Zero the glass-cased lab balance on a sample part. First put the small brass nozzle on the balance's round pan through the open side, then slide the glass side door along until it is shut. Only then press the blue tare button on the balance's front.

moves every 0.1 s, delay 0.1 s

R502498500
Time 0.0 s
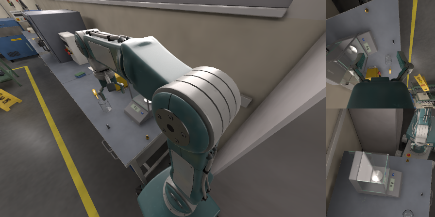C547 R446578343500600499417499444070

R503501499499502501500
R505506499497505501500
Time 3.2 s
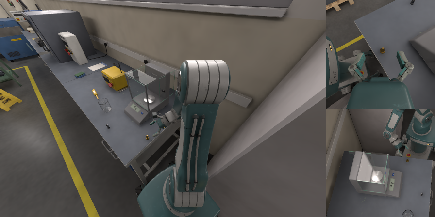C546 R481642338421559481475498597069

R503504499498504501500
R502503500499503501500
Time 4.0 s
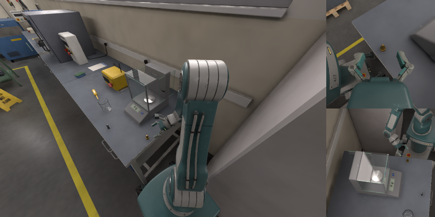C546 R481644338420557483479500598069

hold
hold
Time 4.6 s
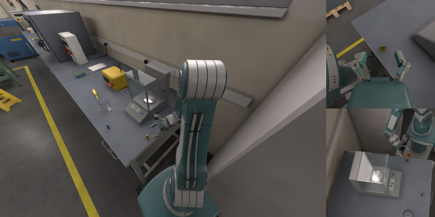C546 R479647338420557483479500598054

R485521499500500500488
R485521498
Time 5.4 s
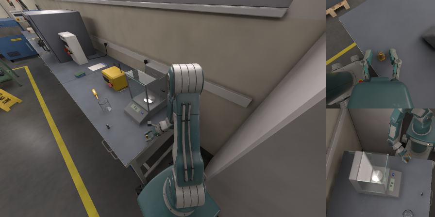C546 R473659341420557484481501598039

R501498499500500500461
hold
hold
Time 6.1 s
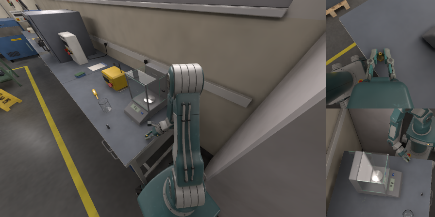C546 R470660337420557483480501598013

hold
R500485499
R501471500
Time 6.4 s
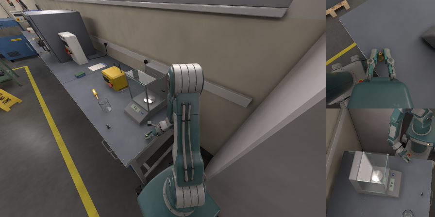C546 R470659337420557483480501598013

R502462503500503500500
R504460508500507500500
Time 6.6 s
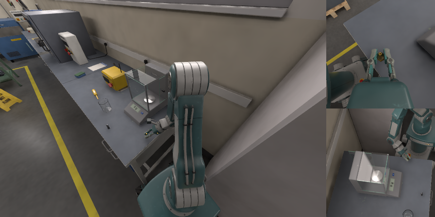C546 R471650338420558485482501598013

R507466515500512500500
R509473521500516501500
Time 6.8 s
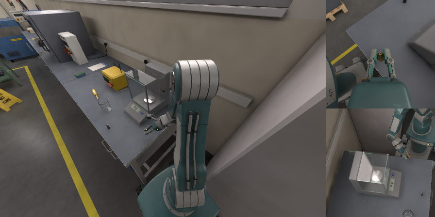C546 R472642341419558492490501600013

R510481523501518501500
R510485524501519500500
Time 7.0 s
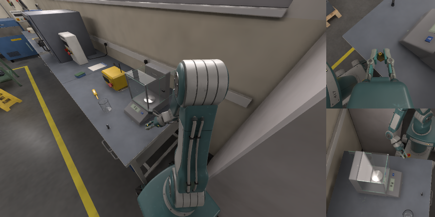C546 R474638347418557503504500600013

R510488524500519500500
R510489524500518500500
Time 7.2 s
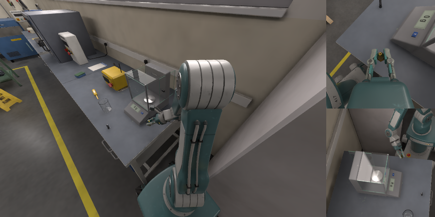C546 R476636351419557512514500599013

R510489523501518500500
R510489523501519500500
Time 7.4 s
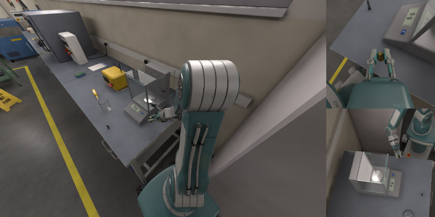C546 R478633357422557525531500595013

R510489523501519500500
R510489524500519500500
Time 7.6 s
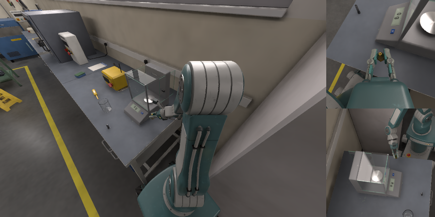C546 R480631363426557536544500590013

R510489524500519500500
R511489524501519500500
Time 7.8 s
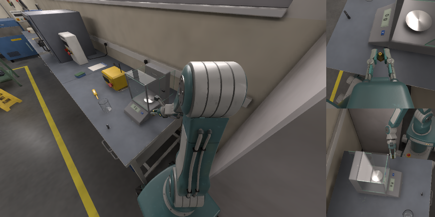C546 R482630367431558544554500584013

R511489523501518500500
R510490522500518501500
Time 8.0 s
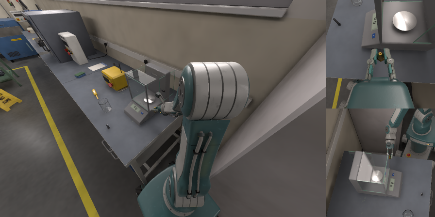C546 R485627373439557555567500574013

R509491519500516501500
R508492516501513500500
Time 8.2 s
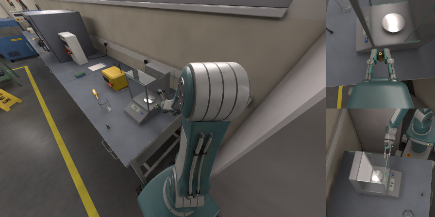C546 R486626377445557561574501567013

R505494510501509499500
R502496505500504500500
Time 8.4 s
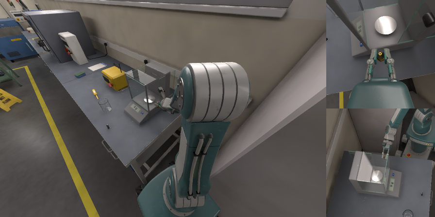C546 R488625380451557566581500559013

hold
hold
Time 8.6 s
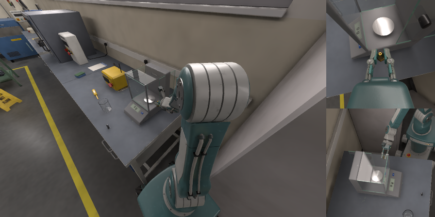C546 R488625381452557567581500558013

R501498499
hold
R500499501
R494503510
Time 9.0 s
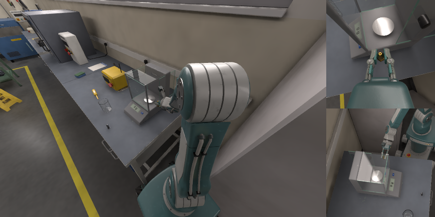C546 R488624381452557567581500558013

R487507521500501499500
R482509529
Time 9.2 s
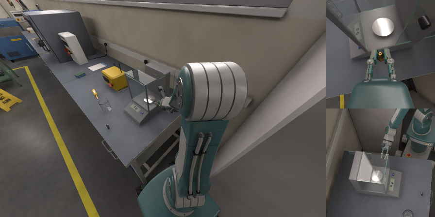C546 R487625383452557567581500558013

R479509533
R478507534
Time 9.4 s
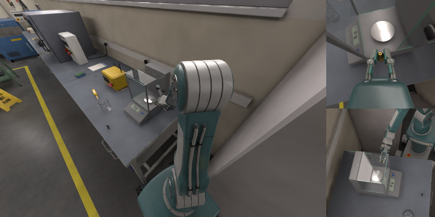C546 R483628389453558567582500558013

R477503534
R479501530
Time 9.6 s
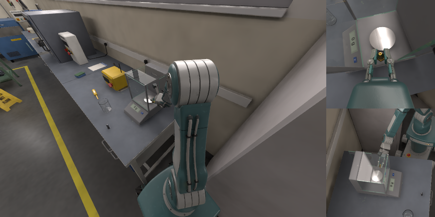C546 R478630397453558567582500558013

R482501526
R489504516
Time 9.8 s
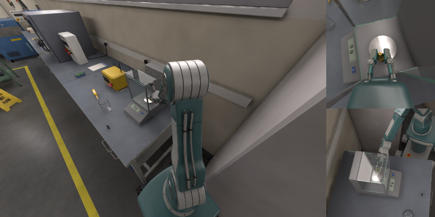C546 R476630409454558567582500557013

R495507507
R499505501
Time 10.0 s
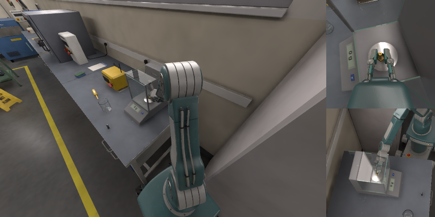C546 R474631412454558567582500557013

hold
hold
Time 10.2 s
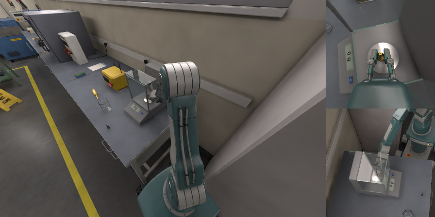C546 R473633413454558567582500557013

hold
R501499499
R501500499
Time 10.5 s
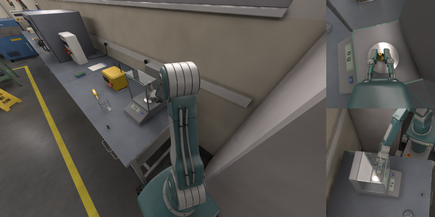C546 R473633413454558567582500557013

R501501499
R500501500
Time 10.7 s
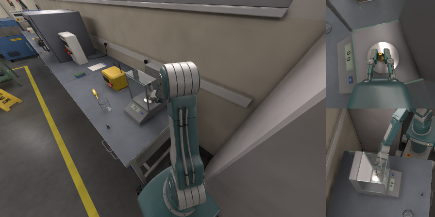C546 R473633413454558567582500557013

R500501500
R500501499
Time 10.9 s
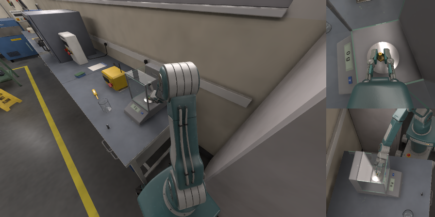C546 R473634413454558567582500557013

R501501499
R501501499
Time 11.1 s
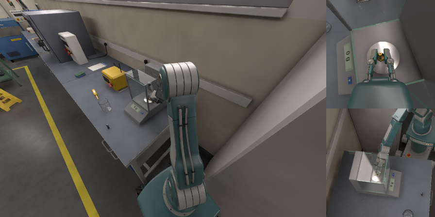C546 R473634413454557567582500557013

R501498499
hold
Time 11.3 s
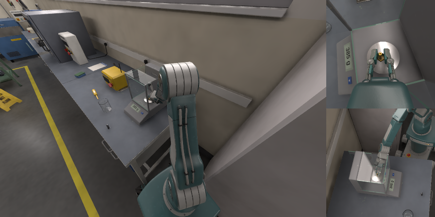C546 R473634413454557568582500557013

hold
hold
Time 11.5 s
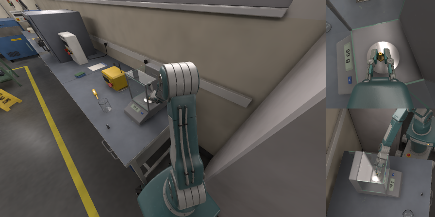C546 R473634413454558567582500557013

hold
hold
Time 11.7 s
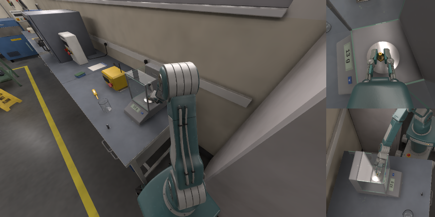C546 R473634413454558567582500557013

R500499499500500500521
hold
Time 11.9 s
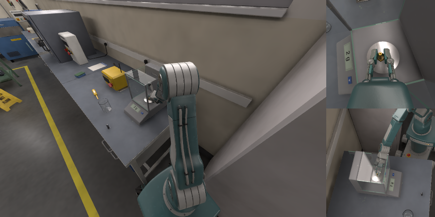C546 R473634413454558567582500557015

hold
hold
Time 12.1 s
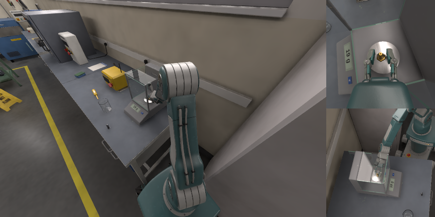C546 R473634413454558567582500557035

R502498499
R506496492
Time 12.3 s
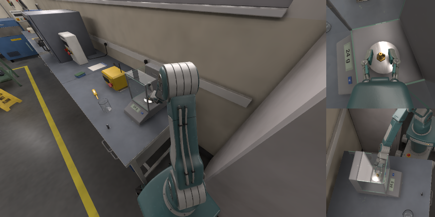C546 R473634412454558567582500557034

R512493483
R517490476
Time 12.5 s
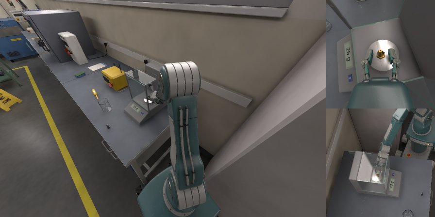C546 R476633409454558567582500557035

R520490471
R523491467
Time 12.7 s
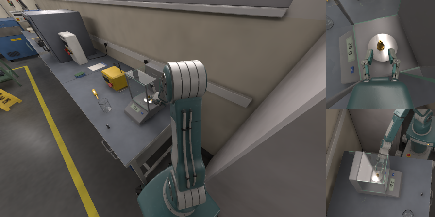C546 R480631403454557568582500557034

R526492464
R530489469502498498500
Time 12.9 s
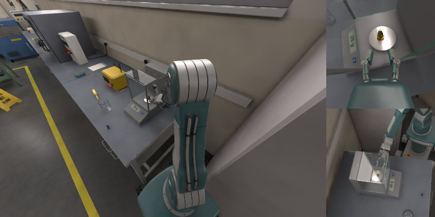C546 R485630395454557568582500557034

R533484478503496496504
R533479496505493494500
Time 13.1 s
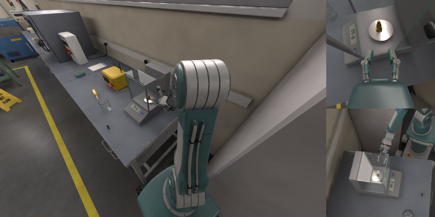C546 R491627391454557568581497558034

R531476513507491491505
R529476521508491490500
